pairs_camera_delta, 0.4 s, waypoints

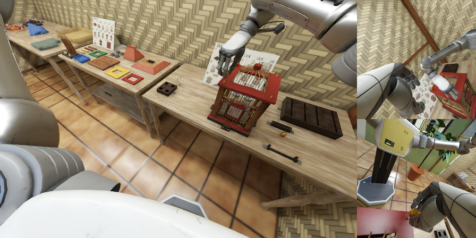R 211 -203 524, 0 65 76, -87 38 -32, 17, tips 15 31 134, 26 64 135, 6 64 136, -11 47 60. L 38 -396 334, 32 50 80, -87 49 4, 42, tips 14 -22 134, 25 -80 135, 7 -80 135, -11 -80 131. Base. Camera 583, 0 -64 -77

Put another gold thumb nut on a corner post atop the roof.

R: position x=+0 y=+9 z=+11 rotation rx=+0.2 ry=+0.0 rz=+0.2 grip=-15 thumb thumb_x=+0 thumb_y=+17 thumb_z=-5 index index_x=-2 index_y=-8 index_z=-2 middle middle_x=+0 middle_y=-8 middle_z=-3 ring ring_x=+0 ring_y=-1 ring_z=+0 | L: position x=-1 y=+0 z=+0 grip=+1 thumb thumb_x=+0 thumb_y=+0 thumb_z=+0 ring ring_x=+0 ring_y=-1 ring_z=+0
